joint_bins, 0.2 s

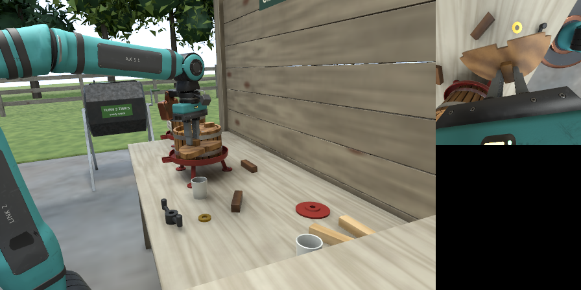R joints -5 -14 112 0 82 -98, 508 35 232, 0 -1 -100, -98 -22 0, 21. Camera 2 -716 457, 61 75 -26, 77 -64 -5

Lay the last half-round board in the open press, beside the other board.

110 134 116 128 133 93 0
